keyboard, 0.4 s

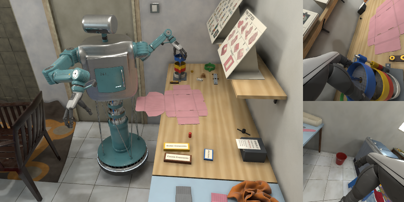R -385 694 965, 23 95 -19, -59 -2 -81, 96, tips 15 -17 120, 21 110 123, 4 111 122. L 209 789 1981, 19 97 14, -71 4 70, 96, tips 15 11 123, 20 -103 125, 3 -101 126. Base. Camera 988, -2 53 85, 100 5 0

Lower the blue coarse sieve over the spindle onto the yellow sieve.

L> f31 s1 x13
